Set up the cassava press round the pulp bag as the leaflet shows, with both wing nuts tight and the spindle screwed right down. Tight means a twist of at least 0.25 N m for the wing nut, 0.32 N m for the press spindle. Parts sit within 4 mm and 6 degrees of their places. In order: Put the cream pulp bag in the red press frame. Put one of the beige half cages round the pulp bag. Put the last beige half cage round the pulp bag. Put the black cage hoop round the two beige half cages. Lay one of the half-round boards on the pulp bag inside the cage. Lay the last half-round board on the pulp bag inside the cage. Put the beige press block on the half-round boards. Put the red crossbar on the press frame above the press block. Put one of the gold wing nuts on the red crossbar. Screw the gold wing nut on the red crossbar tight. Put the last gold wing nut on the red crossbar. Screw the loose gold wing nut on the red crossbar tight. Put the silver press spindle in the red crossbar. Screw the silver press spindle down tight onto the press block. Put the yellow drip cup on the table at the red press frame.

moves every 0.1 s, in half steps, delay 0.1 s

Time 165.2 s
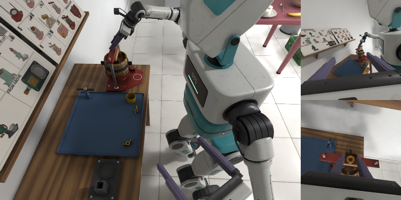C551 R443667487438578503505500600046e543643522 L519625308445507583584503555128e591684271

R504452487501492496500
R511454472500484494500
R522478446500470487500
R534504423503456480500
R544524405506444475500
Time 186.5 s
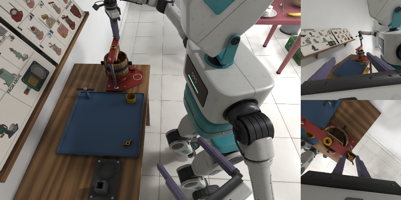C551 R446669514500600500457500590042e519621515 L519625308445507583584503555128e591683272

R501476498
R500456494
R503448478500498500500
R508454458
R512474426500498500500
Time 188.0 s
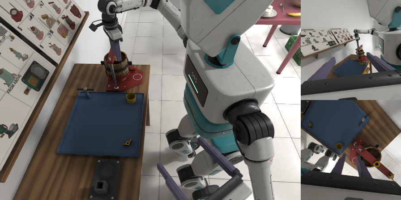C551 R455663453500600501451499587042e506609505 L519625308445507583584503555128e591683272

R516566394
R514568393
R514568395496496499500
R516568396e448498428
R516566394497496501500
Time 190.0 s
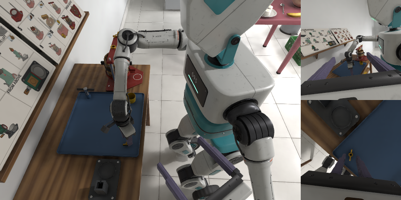C551 R468718365500600500444500583042e474623434 L519625308445507583584503555128e591683272

R500504500500500500494
R498518499
R497536497500502500500
R499540497
R501534498
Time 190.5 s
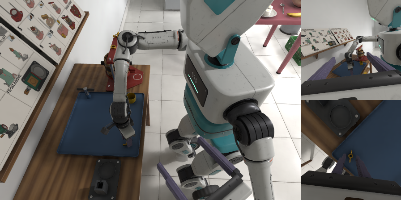C551 R468722364500600500444500583036e474625433 L519625308445507583584503555128e591683272

R500520500
hold
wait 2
R500500500500500500464
hold
hold
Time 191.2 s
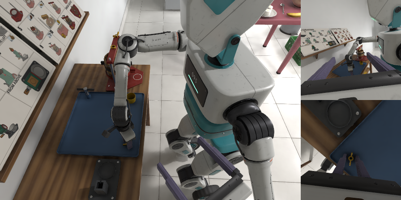C551 R468727364500600500444500583036e474628432 L519625308445507583584503555128e591683272

hold
hold
hold
R499488504
R499470510
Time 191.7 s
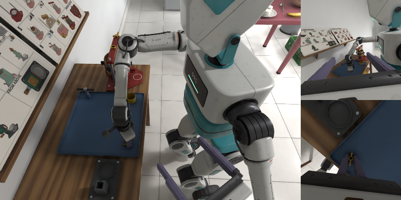C551 R468727364500600500444500583020e474628432 L519625308445507583584503555128e591683272

R495452528
R489438553
R481430576
R479430590
R479434596
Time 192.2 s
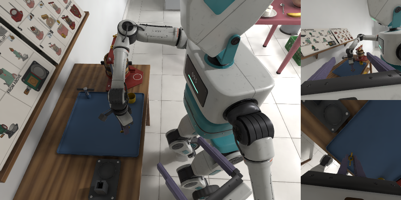C551 R465711377500600499444500583020e474619445 L519625308445507583584503555128e591683272

R479434596e522460592
R479434596
R479434596
R479436596
R478436598
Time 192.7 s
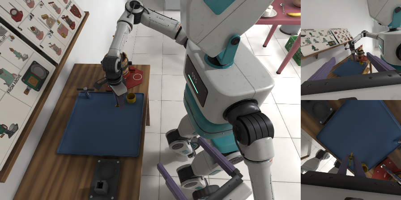C551 R459693404500600499444501583020e481610471 L519625308445507583584503555128e591684272

R478434598
R479434596503498499500e546486566
R479434596
R476434597
R476434597
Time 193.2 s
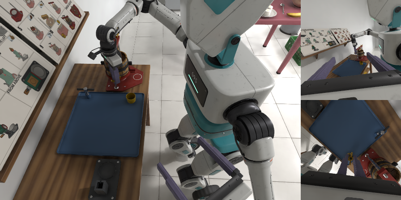C551 R454675430500600499444501583020e493607492 L519625308445507583584503555128e591683272

R476434597
R479446596
R479466590
R482488574e521506520
R487504551
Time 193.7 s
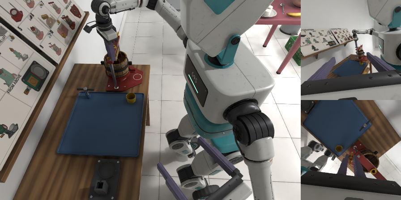C551 R448662455500600499444501583020e503609503 L519625308445507583584503555128e591683272

R492508529
hold
R499502504
hold
hold
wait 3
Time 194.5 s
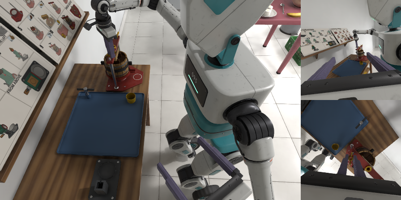C551 R447663461500600500444500583020e505610505 L519625308445507583584503555128e591683272

R492504497
R484506497
R482506498
R484504497
R492506497
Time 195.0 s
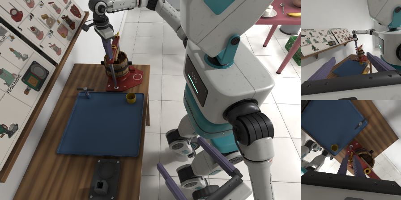C551 R444664460501600500444500583020e504610503 L519625308445507583584503555128e591683272

R498508499
R499508502
R499508502
R500510500
R500510500
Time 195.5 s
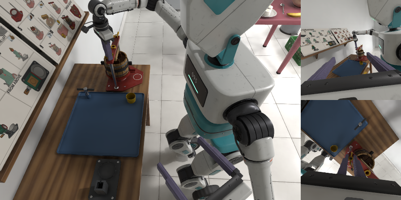C551 R443666460500600500444500583020e503610503 L519625308445507583584503555128e591683272

R500506500
R500504500500506500500
R500504500500538500500
R500504500500574500500
R500504500500590500500e506492502
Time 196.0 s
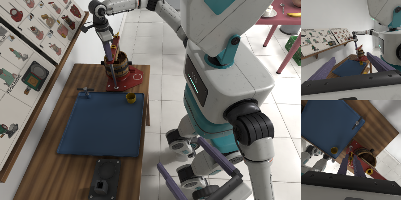C551 R443667460500600500461500592020e503611503 L519625308445507583584503555128e591683272

R500504500500592500500
R500504500500592500500
R500504500500594500500
R500504500500594500500
R500504500500592500500e506494502
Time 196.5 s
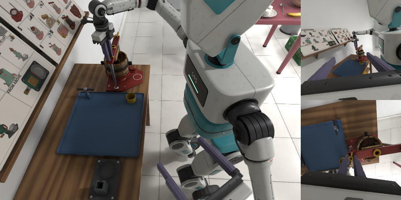C551 R443667460500600500545500589020e504610503 L519625308445507583584503555128e591683272

R500504500500592500500
R500504500500586500500
R500504500500554500500
R500504500500520500500
hold
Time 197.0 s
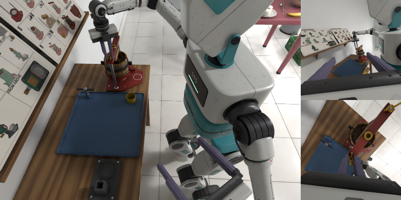C551 R443667461500600500591500542020e504609503 L519625308445507583584503555128e591683272

hold
R500500500
hold
hold
hold
R500500500500500500540
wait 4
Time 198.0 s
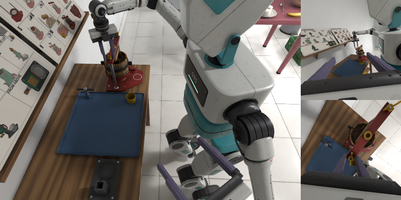C551 R443667461500600500591500541048e504609503 L519625308445507583584503555128e591683272

hold
R499500497
R497498472501492504500
R494494441502482507500
R485492436501476509500
R472496451501474509500
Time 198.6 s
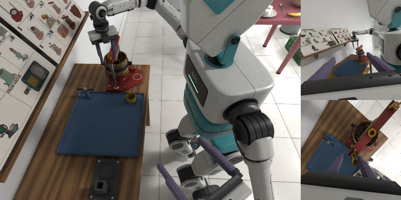C551 R442667454497600500588502547060e502607501 L519625308445507583584503555128e591683272

R459500478502474507500
R449498500501474504500
R454500523501476503500
R465500541501476503500
R487502551502474501500
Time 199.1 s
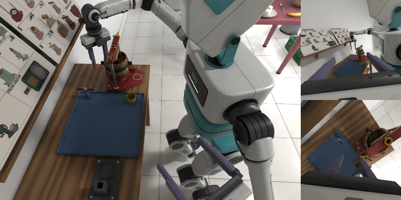C551 R432666450493600501574505567060e497606495 L519625307445507583584503555128e591683272

R511502550502474501500
R537500533502476501500
R556500516502476501500e538508538
R564500492503474499500
R564500471503474499500
